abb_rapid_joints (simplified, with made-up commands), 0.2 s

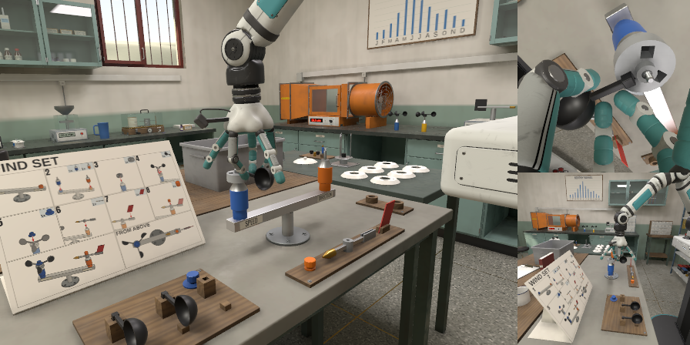R joints -21 32 101 -5 46 104, 574 185 217, 3 -5 -100, 18 -98 6, 21, tips 0 -19 146, 106 -35 135, 11 15 146, -11 15 147, -107 -35 134. Torso joints 796. Base. Camera -9 616 380, 77 -60 -22, -62 -79 -3
MoveAbsJ [-21.3,32.3,101.3,-4.6,45.9,104.0], v10, fine, tool0;
g_MoveTo 21.4;
Set_thumb [0.0,-19.4,146.2];
Set_index [106.2,-34.6,134.7];
Set_middle [10.8,14.6,146.5];
Set_ring [-11.1,14.7,146.9];
Set_little [-107.2,-34.7,133.9];
Set_torso [795.6];
Set_base [0.0,0.0,0.0];

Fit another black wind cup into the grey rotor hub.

MoveAbsJ [-21.3,31.9,101.3,-4.6,46.3,104.0], v30, fine, tool0;
Set_thumb [0.0,-19.1,146.1];
Set_index [112.4,-36.7,130.1];
Set_middle [11.2,14.6,146.5];
Set_ring [-11.3,15.2,147.0];
Set_little [-112.8,-36.1,129.5];
Set_base [0.2,0.0,0.0];
